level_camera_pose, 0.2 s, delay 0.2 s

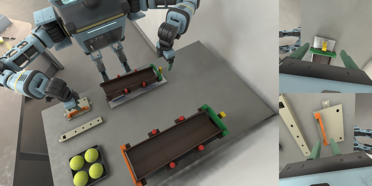R -399 714 302, 1 100 0, -44 0 90, 32. L 96 655 537, 0 100 1, 45 1 -89, 104. Base. Camera 794, -6 89 46, 100 7 0
R400679325501600500456500590032 L524664384500600501545501411104 B500500500

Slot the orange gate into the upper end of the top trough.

R400681325500600500456500590032
